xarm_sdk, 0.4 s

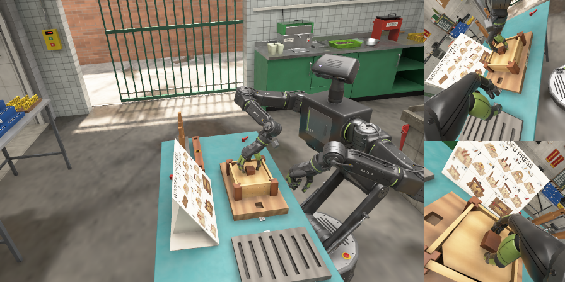R 456 -19 117, 0 2 -100, 97 -25 0, 53, tips 15 13 124, 24 80 125, 6 81 125, -10 41 65, -22 40 58. L 403 269 196, 0 1 -100, -50 87 1, 19, tips 15 -30 125, 24 -64 126, 6 -64 125, -10 -41 66, -22 -39 59. Base. Camera 997 945 903, -30 -82 -49, -92 38 -6
right.set_servo_cartesian([455.5, -19.3, 116.6, -180.0, -0.9, 75.5])
right.set_gripper_position(468)
right.move_thumb(15.2, 12.8, 124.1)
right.move_index(23.8, 80.4, 125.3)
right.move_middle(6.3, 80.8, 125.5)
right.move_ring(-10.4, 40.9, 64.5)
right.move_little(-21.6, 39.6, 58.5)
left.set_servo_cartesian([403.0, 269.5, 196.4, 179.6, -0.1, -150.2])
left.set_gripper_position(169)
left.move_thumb(14.7, -29.6, 124.6)
left.move_index(24.1, -63.6, 125.8)
left.move_middle(6.1, -63.9, 125.4)
left.move_ring(-9.7, -40.6, 66.3)
left.move_little(-21.5, -39.1, 59.4)
base.move(0.0, 0.0, 0.0)

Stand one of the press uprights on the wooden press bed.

right.set_servo_cartesian([476.9, -53.0, 165.1, -180.0, -0.9, 75.5])
right.set_gripper_position(372)
right.move_thumb(15.3, 22.1, 123.6)
right.move_index(23.8, 74.4, 125.3)
right.move_middle(6.3, 74.7, 125.0)
right.move_ring(-10.4, 40.4, 65.7)
right.move_little(-20.9, 39.1, 59.2)
left.set_servo_cartesian([402.8, 269.5, 196.5, 179.5, 0.0, -150.2])
left.set_gripper_position(171)
left.move_thumb(14.9, -29.1, 124.6)
left.move_middle(6.3, -64.5, 125.4)
left.move_ring(-9.8, -40.6, 66.4)
left.move_little(-21.1, -39.0, 58.9)
base.move(-0.1, 0.0, 0.0)
